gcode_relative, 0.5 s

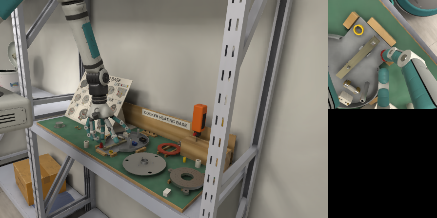R 458 0 67, -2 -10 -99, 17 98 -10, 106, tips 0 -123 124, 15 -6 149, 24 33 147, -9 16 149, -111 -36 130. Base. Camera -56 -703 451, 77 58 -28, 62 -78 6

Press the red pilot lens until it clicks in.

G91 G1 X0.0 Y0.3 Z16.0 A0.0 B0.0 C0.0 S107.3
M100 (index) 2.5 0.2 -1.6
M100 (ring) -0.5 -1.0 -1.6
